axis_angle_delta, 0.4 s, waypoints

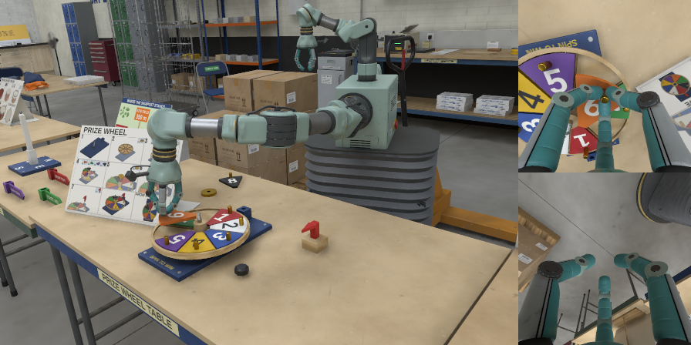R 383 -487 1130, 0 0 -100, 15 99 0, 30, tips 0 -23 147, 20 12 147, -20 12 147. L 445 673 912, 15 3 -99, 99 -3 15, 5, tips 0 10 145, 9 -6 145, -10 -5 145. Base. Camera -232 1548 1404, 38 -86 -35, -92 -38 -6

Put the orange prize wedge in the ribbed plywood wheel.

right position: 0.0 0.0 0.0; rotation: 0.97 0.23 -0.01 0.1; gripper: 3.1; thumb: 0.0 0.0 0.0; index: 0.0 0.0 0.0; middle: 0.0 0.0 0.0
left position: 0.9 2.1 -1.9; rotation: 0.07 -0.09 -0.99 3.4; gripper: 1.5; thumb: 0.0 -1.9 -1.2; index: -2.6 1.3 -1.9; middle: 2.7 1.5 -2.1
base: 0.0 0.0 0.0
